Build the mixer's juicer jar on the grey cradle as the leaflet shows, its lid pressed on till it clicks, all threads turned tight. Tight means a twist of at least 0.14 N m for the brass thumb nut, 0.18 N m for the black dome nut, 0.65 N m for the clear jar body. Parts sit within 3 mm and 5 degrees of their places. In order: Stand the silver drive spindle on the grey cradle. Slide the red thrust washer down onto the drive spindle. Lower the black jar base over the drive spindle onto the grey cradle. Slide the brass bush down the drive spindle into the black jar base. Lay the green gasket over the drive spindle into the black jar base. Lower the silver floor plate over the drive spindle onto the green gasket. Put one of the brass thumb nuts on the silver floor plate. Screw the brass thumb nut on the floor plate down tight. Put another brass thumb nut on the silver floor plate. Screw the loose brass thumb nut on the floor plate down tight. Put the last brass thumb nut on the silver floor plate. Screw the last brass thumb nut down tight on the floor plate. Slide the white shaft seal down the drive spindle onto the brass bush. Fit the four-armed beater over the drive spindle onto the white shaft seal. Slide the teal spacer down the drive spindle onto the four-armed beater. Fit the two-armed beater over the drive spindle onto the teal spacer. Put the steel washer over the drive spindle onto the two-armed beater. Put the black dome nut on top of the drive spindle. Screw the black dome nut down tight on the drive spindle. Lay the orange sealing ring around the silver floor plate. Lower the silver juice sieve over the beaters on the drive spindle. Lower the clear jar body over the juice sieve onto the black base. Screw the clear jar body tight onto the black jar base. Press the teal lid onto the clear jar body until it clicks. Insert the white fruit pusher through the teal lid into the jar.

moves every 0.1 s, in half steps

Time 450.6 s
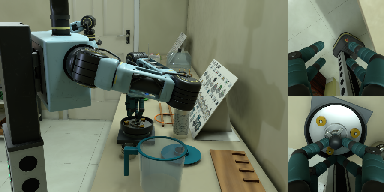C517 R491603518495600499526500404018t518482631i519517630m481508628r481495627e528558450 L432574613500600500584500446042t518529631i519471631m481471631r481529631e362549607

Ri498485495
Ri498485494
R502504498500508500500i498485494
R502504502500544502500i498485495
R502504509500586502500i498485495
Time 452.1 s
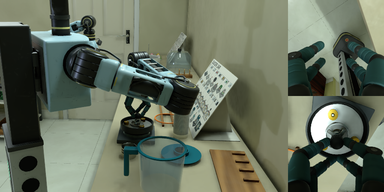C517 R494603523499600505403500474019t518484631i519519631m481508628r481494627e527562452 L432574613500600500584500446042t518529631i519471631m481471631r481529631e362549607

Ri497486495
Ri497486495
Ri497486496m500499500
R505504497500520500500t500506498i497486496r500501499
R511504498500554500500i497486495
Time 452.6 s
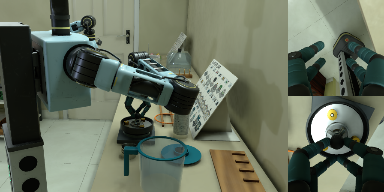C517 R494603523499600504402500480019t518484631i519519631m481509628r481494627e527562452 L432574613500600500584500446042t518529631i519471631m481471631r481529631e362549607

R515504497500588498500i497486495
R519504496502608498500i496486495
R520504494502616498500i496485495m500498499
R520504492500618498500t501507498i496485495r500502499
R516504491500598500500i496484495m500497499r500503499
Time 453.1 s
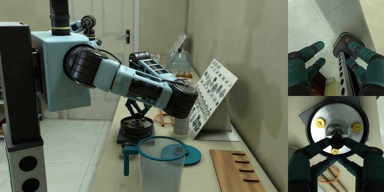C517 R497603522502600504414500551019t519484630i519520631m481508628r481494627e526565452 L432574613500600500584499446042t518529631i519471631m481471631r481529631e362549607

R511504494500564500500i496484495
Ri496484495
R507504497i496484495r500502499
Rt500506498i496485495m500498499
Ri496485495m500499499r500501499
Ri496485496r500501500
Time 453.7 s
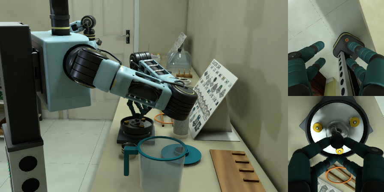C517 R498603522503600503426500567019t519485630i519520631m481508628r481494627e525566451 L432574613500600500584499446042t518529631i519471631m481471631r481529631e362549607

Rt500505499i496485496
Rt500506498i496484495m500498499
R502502498500500498500t500504498i497488496
R498498500t500501500i499496499m500499500r500501500
R492494500500492498500t500499500i500501500m500501500r500499500
R487492505500452498500t500497500i500503500m500503500r500497500
R480494506500404500500t500495500i500505500m500505500r500494500e510468508
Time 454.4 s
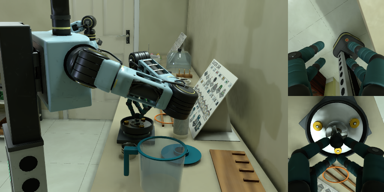C517 R497603523503600504418500557024t519481631i519522631m481510628r481493628e526565452 L433574613500600500584500446042t518529631i519471631m481471631r481529631e362549607

R476496505500368500500t500494500i500505500m500510502r500488502e513458505
R475498503502352500500t500495500i500501500m500510503r500488503e512462503
R476498497502346500500t500498501i500499500m500509503r500490503
R477498493500346502500i500498500r500493502
R480498488500346500500t500501500
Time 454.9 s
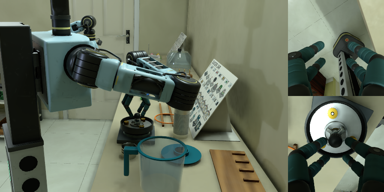C517 R492602523498600504409500459031t519476632i519524631m481521631r481479631e528559453 L432574613500600500584500446042t518529631i519471631m481471631r481529631e362549607

R481500484500346500500m500502500
R484500480500344500500
R488500479500344500500m500501500r500499500
R493500476500344500500
R497500475500344500500
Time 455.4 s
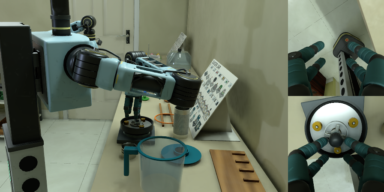C517 R490602519495600500494500400030t519477631i519523631m481523631r481477631e528556452 L432574613500600500584500446042t518529631i519471631m481471631r481529631e362549607

R503498474500344500500
R507498477500344500500
R513498478500344502500
R516500481500346500500
R519500486500346500500
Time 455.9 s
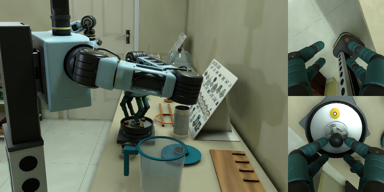C517 R492602515498600496586500449030t519477631i519523631m481523631r481477631e529554450 L432574613500600500584500446042t518529631i519471631m481471631r481529631e362549607

R521500490500344500500
R521500496500344500500
R522500501500344500500
R522500505500344500500
R519498508500344500500
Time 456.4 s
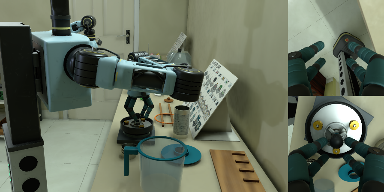C517 R496602515502600496585500552030t519477631i519523631m481523631r481477631e529551449 L432574613500600500584500446042t518529631i519471631m481471631r481529631e362549607

R516498514500344500500
R513498517500346500500i500499500m500499500r500501500e503478505
R508500518500346500500t500504499i500493498m500494498r500507498e503480507
R504498519500352498500t500504500i500495500m500496500r500505500
R499500512500392498500t500504500i500496500m500496500r500505500
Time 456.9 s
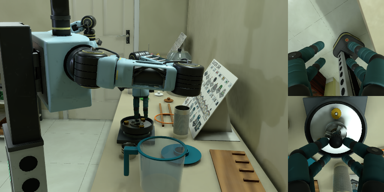C517 R499602519505600500496500600023t519480631i519519631m481519630r481482631e530548450 L432574613500600500584500446042t518529631i519471631m481471631r481529631e362549607

Rt500499501i500502501m500498501r500503501
R498500502500476500500t500501500i500499500m500500501r500501500
Rt500510497i500485495m500487496r500514495
Rt500520492i500471487m500474487r500526487
R501500496500508500500t500523489i500467482m500469482r500531482
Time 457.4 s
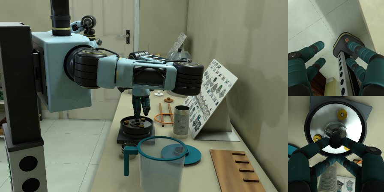C517 R498603520505600501478500598018t519482631i519517631m481506627r481495627e530547451 L432574613500600500584500446042t518529631i519471631m481471631r481529631e362549607

R504502491500544500500t500520491i500471485m500482489r500518489
R506504483500586500500t499518493i500473487m500486493r500514493
R507504479500618500500t499516494i500475488m500488494r500512494
R505506477500634500500i500476490m500489495r500511495
R501506476500640500500t501515495i500478490m500490495r500510495
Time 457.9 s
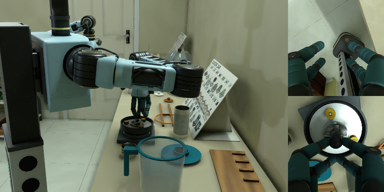C517 R499603517504600498541500591018t518483630i519517631m481507627r481495627e530549449 L432574613501600500584499446042t518529631i519471631m481471631r481529631e362549607

R497506477500642500500t501514495i500479491m500491496r500509496
R490506481500642498500t501513495r500508496
R489506485500634498500t500513496i500480492m500492497r500507497
R492506490498598498500t500513496i500481493m500493497
R497506493498558500500
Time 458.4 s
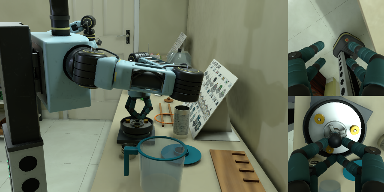C517 R496603514501600496596500528018t518481631i519516631m481507628r481495627e529551448 L432574613500600500584499446042t518529631i519471631m481471631r481529631e362549607

Ri499483493
hold
Rt501513496i499484494m500494497r500506497
Ri499485494r500505497
R501504496i499485494
R494500499i499485494m500495497
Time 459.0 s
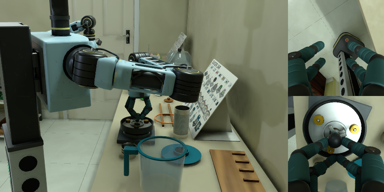C517 R496603514501600495597500522019t518481631i519516631m481507627r481495627e529552448 L432574613500600500584499446042t518529631i519471631m481471631r481529631e362549607

R492498498t500506498i499493497m500497499r500503499
Rt500499500i500499500m500500501r500501500
Rt500497500i500501500m500502500r500498500
Rt500495500i500503500m500504500r500496500
Rt500495500i500503500m500504500r500495500
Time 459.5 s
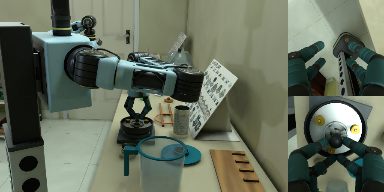C517 R495603515501600495598500522025t518479631i519520631m481509628r481493628e529552449 L433574613500600500584500446042t518529631i519471631m481471631r481529631e362549607

Rt500498500
Rt500501500i500501499m500502500
hold
R500498498t501502500i500499500m500509503r500490503
R498496498
Rt500504501i500496501m500502503r500497503
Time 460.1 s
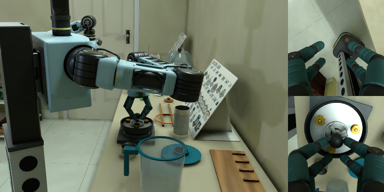C517 R495603514501600495598500521027t519478631i519521631m481517630r481483630e529552449 L432574613500600500584500446042t518529631i519471631m481471631r481529631e362549607

R498496498t500504500i500496500m500498501
Rt500505500i500499500
Rt500502499i500495498m500496498r500503499
Rt500507497i500486495m500489495r500511495
Rt500512494i500477490m500481491r500518491
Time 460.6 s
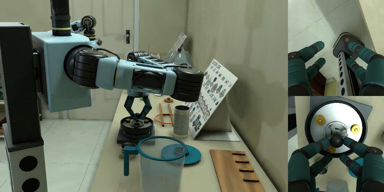C517 R495602514501600495598500521021t518482631i519519631m481513630r481487630e529551449 L432574613500600500584500446042t518529631i519471631m481471631r481529631e362549607

R498502498t500513494i500477490m500482491r500518491
R498508498502506500500t500515495i500476490m500487494r500513494
R497512495502520500500t500515494i500475489m500487494r500513494
R493514496500544500500t500516494i500474488
R491514496500566500500i500475489
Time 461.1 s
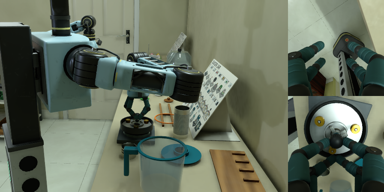C517 R495603514501600496599500512019t518483630i519518631m481505627r481494627e529552449 L432574613500600500584499446042t518529631i519471631m481471631r481529631e362549607

R488514497500582500500t501515495m500488494r500512494
R486514499500588500500t501514495i500476490m500489494r500511494
R488512499498588502500
R488512499498582502500
R488510499498574502500i500477491m500490495r500510495
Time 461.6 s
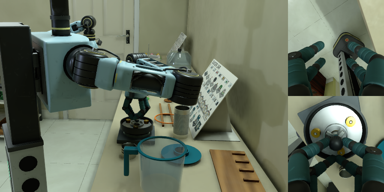C517 R493604515499600496590500457018t518483630i519517630m481505627r481494627e529554449 L432574613500600500584500446042t518529631i519471631m481471631r481529631e362549607

R488508499498564502500t500513495i500479491
R488506497498552502500i500480492m500491495
R491506496500536502500r500509495
hold
R497504497500510502500
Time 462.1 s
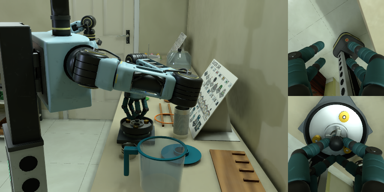C517 R491604516497600497571500430018t518483630i519518630m481505627r481494627e529556450 L432574613500600500584500446042t518529631i519471631m481471631r481529631e362549607

hold
R497504495
hold
hold
R497496495
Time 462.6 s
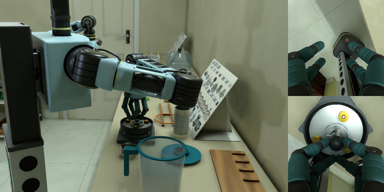C517 R491604516497600497570500429018t518484630i519518630m481505627r481494627e529556450 L432574613500600500584500446042t518529631i519471631m481471631r481529631e362549607

R497490495t500510497i500483494m500493496r500508496
R497490495t500503499i500494498m500497499r500503499
Rt500499500i500501500m500501500r500499500
R498494498t500497500i500503500m500503500r500497500
Rt500496500i500504500m500504500r500496500
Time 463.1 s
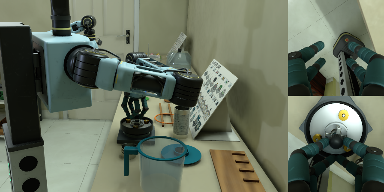C517 R491603516496600497570500429023t518481630i519520631m481507628r481492628e529555450 L432574613500600500584500446042t518529631i519471631m481471631r481529631e362549607

hold
Rt500499500i500501500m500507501r500493501
Rm500510502r500491502
Rt500501501i500498500m500508503r500492503
R498498498m500506503
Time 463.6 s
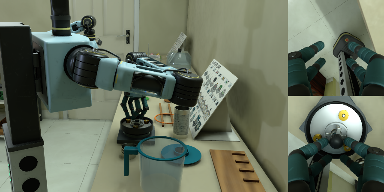C517 R491603516496600497570500429027t518479630i519522631m481516629r481483629e529555450 L432574613500600500584500446042t518529631i519471631m481471631r481529631e362549607

R498496498t500503501i500495500m500499502r500501502
Rt500504500i500495500
Rt500505500i500495500
Rt500505498i500492497m500493497r500507497
Rt500511495i500481492m500483492r500516492
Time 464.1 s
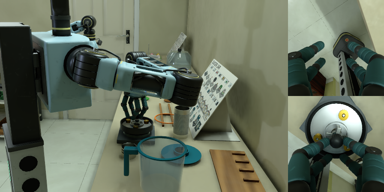C517 R491603516496600497570500429020t518483631i519519631m481513630r481486630e529555450 L432574613500600500584500446042t518529631i519471631m481471631r481529631e362549607

Rt500514493i500477489m500480490r500520490
Rt500512495i500479491m500487494r500513494
R499504496500504500500t500513495i500479491m500491496
R497510497500510500500i500478491r500509496
R494514499500532500500
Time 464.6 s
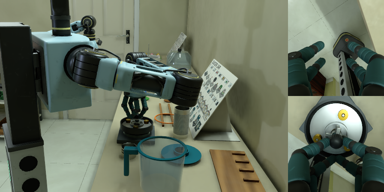C517 R491603516496600497568500426018t518484630i519518631m481505627r481494627e529555450 L432574613500600500584500446042t518529631i519471631m481471631r481529631e362549607

R493516503500554500500
R493516505500574500500
R492514507500586500500
R494510509500588502500
R494508509500586502500
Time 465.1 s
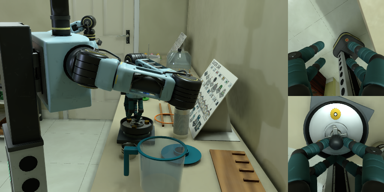C517 R490604518496600499523500403019t517483630i519518631m481505627r481494627e528557451 L432574613500600500584500446042t518529631i519471631m481471631r481529631e362549607

R496508507500578502500t501514495i500477490m500490495r500510495
R498508508500570502500
R499508506500558502500
R499508504500546502500
hold
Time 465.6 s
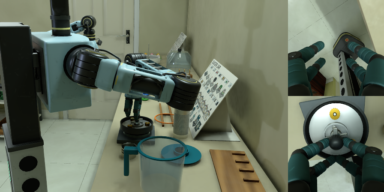C517 R490604520496600501481500402019t518483630i519518631m481505627r481494627e528559452 L432574613500600500584500446042t518529631i519471631m481471631r481529631e362549607

R498506500500516502500
hold
hold
hold
hold
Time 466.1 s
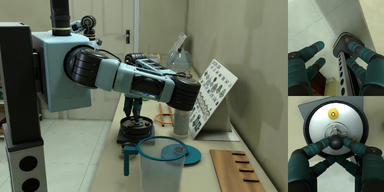C517 R490604520496600501477500403019t518483630i519518631m481505627r481494627e528559452 L432574613500600500584500446042t518529631i519471631m481471631r481529631e362549607

R497500493502476502500
R498494489500456502500
R498492489500458500500
R498494491500474500500t500511496i499482493m500492496r500508496
Rt500504499i500494498m500497499r500503499
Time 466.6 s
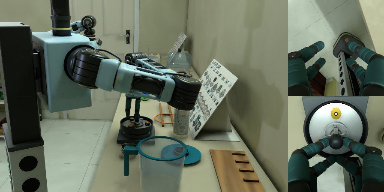C517 R489604519495600500497500400019t518483630i519518631m481505627r481494627e528558452 L432574613500600500584500446042t518529631i519471631m481471631r481529631e362549607

Rt500499500i500501500m500501500r500499500
R498496498t500497500i500503500m500503500r500497500
Rt500496500i500504500m500504500r500496500
hold
Ri500501500m500506501r500494501
